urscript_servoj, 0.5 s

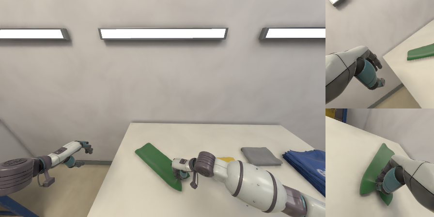R joints 51 52 -62 120 44 -52 16, 543 -91 838, 2 2 -100, 67 75 3, 0, tips 21 42 153, 29 61 154, 5 62 153. L joints 43 98 -57 130 0 -23 89, 550 420 1003, 37 -8 -93, -91 18 -38, 37, tips 21 -29 153, 30 -87 154, 6 -87 155. Torso joints 525. Base. Head 0 30. Camera 172 0 1525, 87 0 -50, 0 -100 0
servoj([0.8831, 0.8990, -1.0811, 2.1021, 0.7612, -0.9117, 0.2719]) # right
rq_move(255) # right
set_thumb([0.021, 0.042, 0.153]) # right
set_index([0.029, 0.061, 0.154]) # right
set_middle([0.005, 0.062, 0.153]) # right
servoj([0.7418, 1.7083, -0.9879, 2.2630, -0.0026, -0.4032, 1.5481]) # left
rq_move(175) # left
set_thumb([0.021, -0.029, 0.153]) # left
set_index([0.030, -0.087, 0.154]) # left
set_middle([0.006, -0.087, 0.155]) # left
set_torso([0.525])
set_base([0.000, 0.000, 0.0000])
set_head([0.0007, 0.5221])

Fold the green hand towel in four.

servoj([0.9713, 0.8545, -1.0469, 2.1271, 0.8309, -1.0203, 0.2920]) # right
set_thumb([0.026, 0.080, 0.137]) # right
set_index([0.028, 0.037, 0.142]) # right
set_middle([0.007, 0.049, 0.147]) # right
servoj([0.7403, 1.7065, -0.9887, 2.2610, -0.0022, -0.4027, 1.5468]) # left
set_thumb([0.021, -0.030, 0.153]) # left
set_index([0.030, -0.086, 0.154]) # left
set_base([0.000, 0.000, 0.0003])
set_head([0.0007, 0.5241])
